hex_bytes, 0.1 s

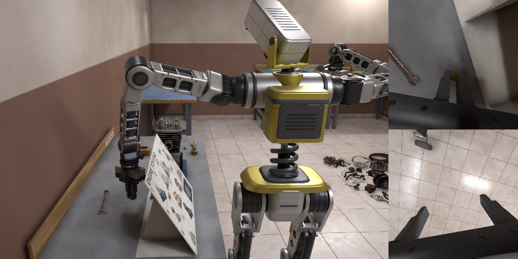R 652 290 1390, 0 100 1, -52 -1 86, 100. L -239 601 1000, 0 100 -1, 85 0 -53, 12. Base. Camera 1431, 0 32 95, 100 0 0

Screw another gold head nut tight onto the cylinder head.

8008008008008008001868A47AB70E7E67D6657FFF800800800
